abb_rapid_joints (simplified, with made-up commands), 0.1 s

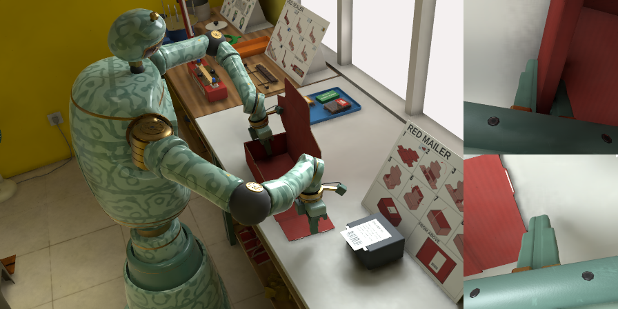R joints 86 59 -101 104 100 -86 74, 459 -326 829, 2 -6 -100, -1 -100 6, 0. L joints 97 29 -119 106 89 -72 107, 460 122 813, 16 -1 -99, 2 -100 1, 9. Torso joints 303. Base. Camera 110 -1281 1845, 12 81 -58, 96 -24 -13
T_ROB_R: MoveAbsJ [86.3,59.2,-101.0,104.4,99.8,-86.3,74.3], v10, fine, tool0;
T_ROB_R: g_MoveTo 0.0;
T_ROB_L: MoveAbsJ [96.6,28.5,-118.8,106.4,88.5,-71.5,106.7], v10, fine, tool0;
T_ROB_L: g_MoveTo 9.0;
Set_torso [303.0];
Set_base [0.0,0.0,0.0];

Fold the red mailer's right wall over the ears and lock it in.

T_ROB_R: MoveAbsJ [83.1,56.7,-101.3,101.6,96.7,-83.3,73.8], v200, fine, tool0;
T_ROB_L: MoveAbsJ [96.1,28.6,-118.6,105.8,89.6,-70.8,105.1], v30, fine, tool0;
T_ROB_L: g_MoveTo 0.0;
Set_base [0.1,-0.1,0.0];
